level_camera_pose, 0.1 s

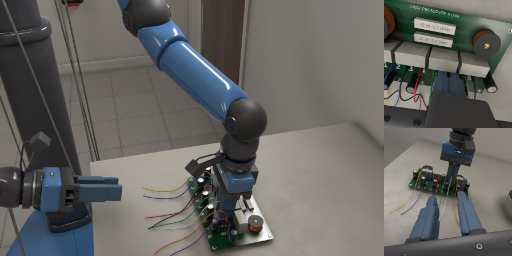R -145 514 511, 93 27 26, 35 -38 -86, 30. L 67 618 553, -12 99 -4, 24 -1 -97, 5. Camera 1502, 0 59 81, 100 0 0
R464629378593527526535462414030 L517654388488599496524499403005

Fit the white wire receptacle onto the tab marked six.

L516656389488599497524500403000
